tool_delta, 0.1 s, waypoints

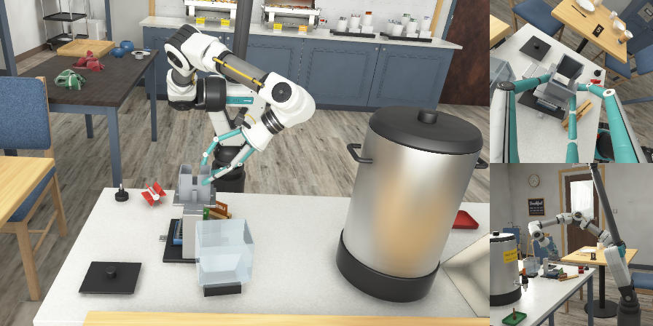R -62 489 919, -72 69 2, 0 -3 100, 42, tips 0 -53 200, 10 10 203, -11 10 203. Base. Camera 700, 3 45 89, 100 -8 0

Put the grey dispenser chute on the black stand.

R493500506501500500485t500519499i496489497m504488497 B500500500
